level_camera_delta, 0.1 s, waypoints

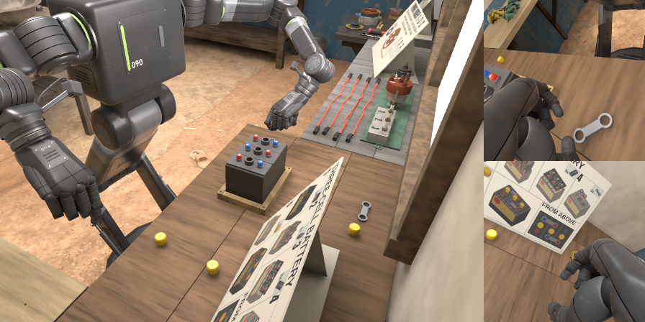R -259 433 423, 0 100 0, 81 0 -58, 20, tips 15 22 124, 15 72 126, 6 44 74, -10 41 66, -21 39 59. L 135 602 959, 0 100 0, 90 0 44, 16, tips 17 -25 107, 17 -68 108, 6 -43 74, -10 -40 66, -21 -39 59. Base. Camera 671, 1 61 80, 100 -2 0

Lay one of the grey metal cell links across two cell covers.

R500500500500499500499t500500500i500499500m500500500r500500499l500500500 L502513504500496500499t500500500i499500500m500500500r500500499l500500499 B500500500
